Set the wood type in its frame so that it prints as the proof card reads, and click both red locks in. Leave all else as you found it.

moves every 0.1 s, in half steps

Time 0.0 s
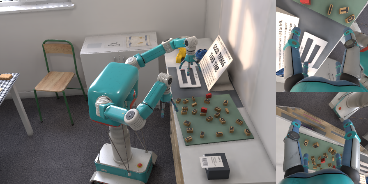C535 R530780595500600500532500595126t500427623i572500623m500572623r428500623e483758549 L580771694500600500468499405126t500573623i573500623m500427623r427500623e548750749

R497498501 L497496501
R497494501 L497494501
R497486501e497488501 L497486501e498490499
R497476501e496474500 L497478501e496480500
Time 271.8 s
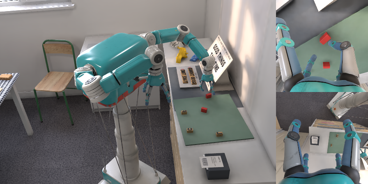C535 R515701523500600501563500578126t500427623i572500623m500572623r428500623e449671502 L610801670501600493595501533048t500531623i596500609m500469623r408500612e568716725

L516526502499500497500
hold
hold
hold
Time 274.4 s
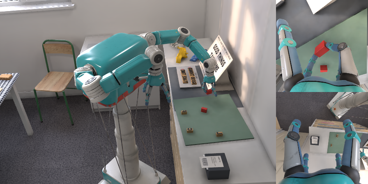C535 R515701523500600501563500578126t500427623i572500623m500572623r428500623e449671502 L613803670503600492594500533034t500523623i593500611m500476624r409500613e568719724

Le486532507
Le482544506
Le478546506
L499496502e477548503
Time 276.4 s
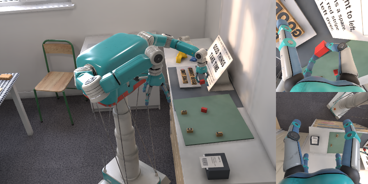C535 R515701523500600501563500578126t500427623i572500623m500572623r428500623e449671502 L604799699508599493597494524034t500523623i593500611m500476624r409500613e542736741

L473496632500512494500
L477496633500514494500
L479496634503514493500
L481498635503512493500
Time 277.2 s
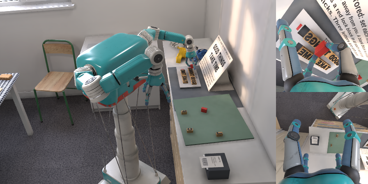C535 R515701523500600501563500578126t500427623i572500623m500572623r428500623e449671502 L596799757517598491599484505034t500523623i593500611m500476624r409500613e518725756

L482516601502510494500
L488520571502508496500
L493518543
L496510520
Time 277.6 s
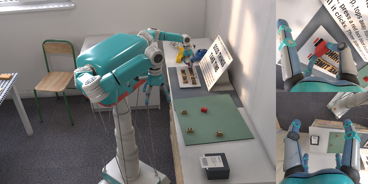C535 R515701523500600501563500578126t500427623i572500623m500572623r428500623e449671502 L594804771518598490598481500034t500523623i593500611m500476624r409500613e518728755

hold
hold
hold
hold
hold
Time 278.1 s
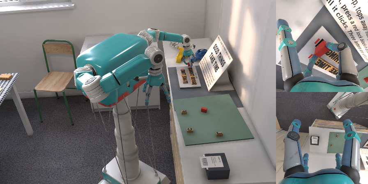C535 R515701523500600501563500578126t500427623i572500623m500572623r428500623e449671502 L594804771519598491598481500034t500523623i593500611m500476624r409500613e518728755

L500510496500502500500
L499522491498504499500
L499522493498504499500
L499516497
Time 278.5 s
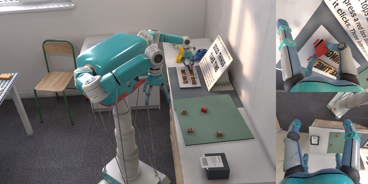C535 R515701523500600501563500578126t500427623i572500623m500572623r428500623e449671502 L593809770519598490598481498034t500523623i593500611m500476624r409500613e519731754

L497508501
L496504500
L493500501499500502500
L494498500500500506500
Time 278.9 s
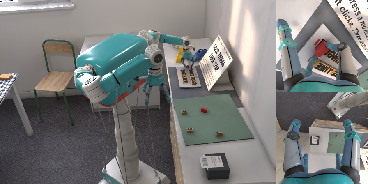C535 R515701523500600501563500578126t500427623i572500623m500572623r428500623e449671502 L593810770518598489598482498034t500524623i593500611m500476624r409500613e519732753

L502502501499500517500
L506504500500500526500
L509504499502500522500
L506502500500500515500
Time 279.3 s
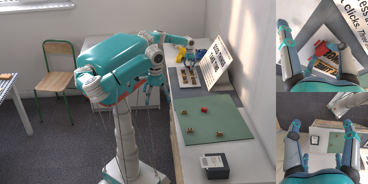C535 R515701523500600501563500578126t500427623i572500623m500572623r428500623e449671502 L594811770503599490600497498034t500524623i593500611m500476624r409500613e528732750

L504498502501500509500
L501498503501500503500
hold
hold
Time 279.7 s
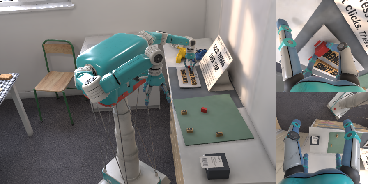C535 R515701523500600501563500578126t500427623i572500623m500572623r428500623e449671502 L594811771500599490600500498034t500524623i593500611m500476624r409500613e532732749

hold
L500496500504502500500t500493498i499500501m500511496r498500498
L502496501506506500500t500489496i497500502m500517493r500500499
L502496501504504500500t500486495i495500504m500520491r502500501
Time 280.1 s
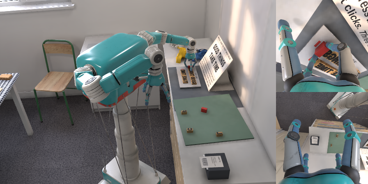C535 R515701523500600501563500578126t500427623i572500623m500572623r428500623e449671502 L594811771500600493600500495033t500523623i591500613m500476624r411500615e532732749

Li495500504r502500502
L500500500i495500504r502500501
L500504500t500488495
L500506500
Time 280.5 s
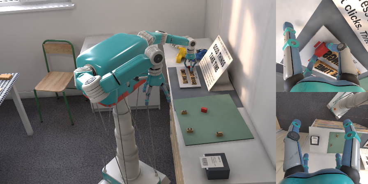C535 R515701523500600501563500578126t500427623i572500623m500572623r428500623e449671502 L594812770500600493600500496032t500522623i586500617m500476624r415500617e532732749

L499508502i498500501r504500502
Lr506500503
hold
L499500502i497500502r506500503
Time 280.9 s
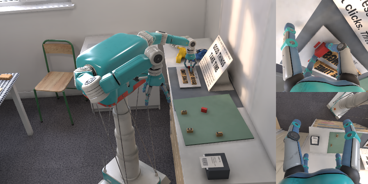C535 R514701523500600501563500578126t500427623i572500623m500572623r428500623e449671502 L594813770500600493600500496032t500522623i584500618m500476624r420500620e532733748

L499496502i496500502r505500503
L501496503
hold
Li497500501m500520491r501500500
hold
Lt500490496i496500502m500518492
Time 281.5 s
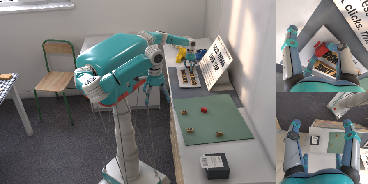C535 R515701523500600501563500578126t500427623i572500623m500572623r428500623e449671502 L594813770500600493600500496032t500522623i579500620m500476624r425500622e532732749

L500496500t500492497i497500502m500515494
Lt500494498m500513495
Li500500499m500511496r498500499
Lt500495498i503500498m500510496r496500498
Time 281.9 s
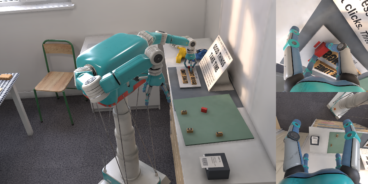C535 R515701523500600501563500578126t500427623i572500623m500572623r428500623e449671502 L594812770500600493600500496033t500523624i576500622m500476624r424500622e532732749

L500492500i506500497m500509497r494500497
L500490500t500496499i507500497r494500497
L502488501i506500497m500508497r494500497
L502486501i505500497r495500497
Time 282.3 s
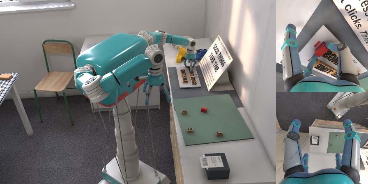C535 R515701523500600501563500578126t500427623i572500623m500572623r428500623e449671502 L594812770500600493600500496034t500523624i583500619m500475624r418500618e531732749

L500486500t500496498i504500497m500508497r495500497
Li504500497
Li503500498m500508497r497500498
Lt500497499r498500498
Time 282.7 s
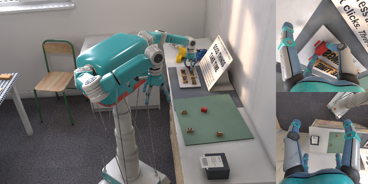C535 R515701523500600501563500578126t500427623i572500623m500572623r428500623e449671502 L594811770500600493600500496034t500523624i588500615m500475624r413500615e531731750

Li502500499r498500499
Lr498500499
Lt500497499m500506498
Lt500499500m500502500r501500500
L500492500t500501500i499500500m500499500
L500490500t500502500m500498500r501500501
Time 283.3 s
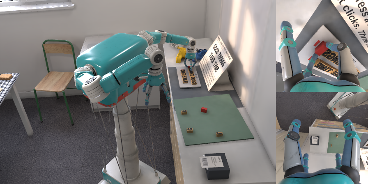C535 R515701523500600501563500578126t500427623i572500623m500572623r428500623e449671502 L595810770500600493600500496036t500523624i589500615m500474625r412500615e531731750

L499490502t500504500m500497499
L497482501t500505500m500496499
L498470499t500507499i504500497m500495499r497500498e490488509
L499466487500502500500t500505499i505500497r495500496e485486511
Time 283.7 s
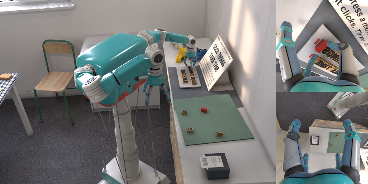C535 R515701523500600501563500578126t500427623i572500623m500572623r428500623e449671502 L595807770500600493600500496045t500529624i588500614m500470624r411500615e530729751

L497470471i505500496m500498500
L500476444500504500500i505500496r497500497
L502482416500508500500r497500497
L503490393500510500500r497500497
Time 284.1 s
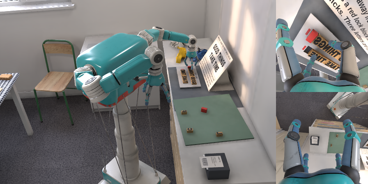C535 R515701523500600501563500578126t500427623i572500623m500572623r428500623e449671502 L595802758500600494600500492050t500532623i595500610m500468624r409500613e526725754

L502496380498512499500t500499500r498500498
L502496375498512499500e509510493
L503496373497512501500e521516487
L503498373497512501500e531518483
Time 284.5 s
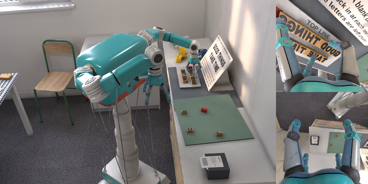C535 R515701523500600501563500578126t500427623i572500623m500572623r428500623e449671502 L595802731499600493598500483049t500531623i596500609m500468624r410500614e528727752

L503498373500510500500r496500497e537518479
L501496373500510500500e542524472
L503496373498512499500
L503498373497512501500r497500497
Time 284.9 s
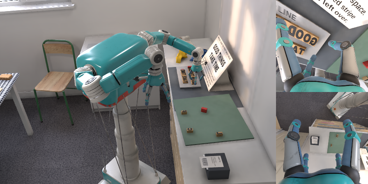C535 R515701523500600501563500578126t500427623i572500623m500572623r428500623e449671502 L595802703498600494597500474049t500531623i596500609m500468624r407500612e538732746

L501496373497512501500r497500497
L501496373498512499500r497500497
L500496374500512500500r498500498
L500496374500512500500e550548421
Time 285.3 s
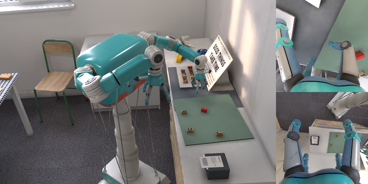C535 R515701523500600501563500578126t500427623i572500623m500572623r428500623e449671502 L596802675497600494594500466049t500531623i596500609m500468624r407500612e550740733

L503496373498512499500e545548413
L503498373498510499500r498500498
L501498377500510500500r498500498
L499502387500510500500r498500498
